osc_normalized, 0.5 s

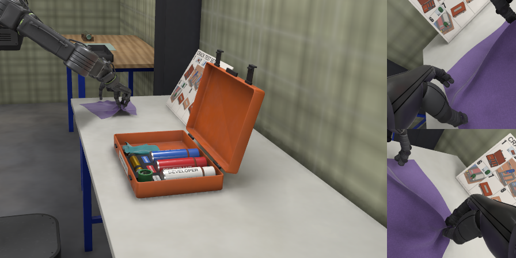R 509 -26 39, 2 1 -100, 96 28 2, 0, tips 12 27 104, 19 36 103, 5 38 105, -9 36 47, -18 35 42. L 477 153 29, 2 0 -100, -100 1 -2, 62, tips 12 -2 104, 20 -77 105, 6 -77 105, -8 -34 56, -18 -33 50. Base. Camera 180 -1958 607, 31 90 -32, 95 -31 5

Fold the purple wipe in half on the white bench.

[0.000, 0.000, 0.000, 0.000, 0.000, 0.000, 1.00, 0.000, 0.000, 0.000, 0.000, 0.000, 0.000, 0.000, 0.000, 0.000, 0.000, 0.000, 0.000, 0.000, 0.000, 0.000, -0.002, 0.004, -0.109, 0.000, 0.000, 0.000, -0.54, 0.000, 0.000, 0.000, 0.000, 0.000, 0.000, 0.000, 0.000, 0.000, 0.000, 0.000, 0.000, 0.000, 0.000, 0.000, 0.000, 0.000, 0.000]
